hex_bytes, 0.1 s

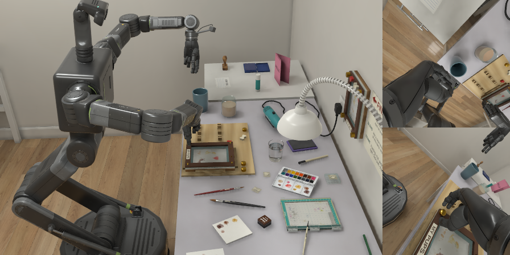R -70 1053 1603, 0 100 0, -8 0 100, 32, tips 15 24 124, 24 70 125, 6 71 125, -10 40 66, -22 39 60. L -39 915 2009, -12 47 -88, -6 -88 -46, 23, tips 15 -27 124, 24 -66 125, 6 -66 125, -10 -40 66, -21 -39 59. Base. Camera 1117, -3 53 85, 100 5 0

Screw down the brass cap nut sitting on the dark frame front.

8008008007FF7FF58EAB8800800800800800800800800800800800800800800800800800800800800800C14800800800800800800800800800800800800800800800800800800
